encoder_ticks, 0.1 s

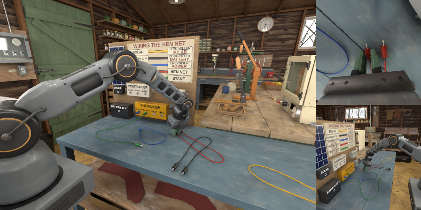R joints 28 58 67 23 54 -96, 607 -226 18, 19 26 -95, 81 -59 1, 15. Torso joints 485. Base. Camera -89 -457 375, 87 41 -28, 43 -90 -1
2370,2712,2814,2312,2659,955,15,485,0,0,2048

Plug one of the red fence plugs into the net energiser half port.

2370,2712,2813,2312,2659,955,0,485,0,0,2048
